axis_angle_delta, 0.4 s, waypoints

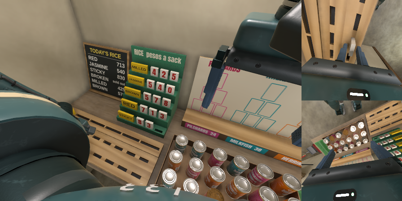R 288 3 471, 0 0 -100, 0 100 0, 110. L 188 470 65, 0 0 -100, -99 -17 0, 28. Base. Head 34 43. Camera 98 47 623, 60 41 -68, 56 -83 0

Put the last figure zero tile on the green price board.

right position: 0.0 0.0 0.0
left position: 0.0 0.0 -0.1; rotation: 0.11 -0.07 0.99 0.5; gripper: 0.7
base: 0.0 0.0 0.0
head: -0.1 -0.1
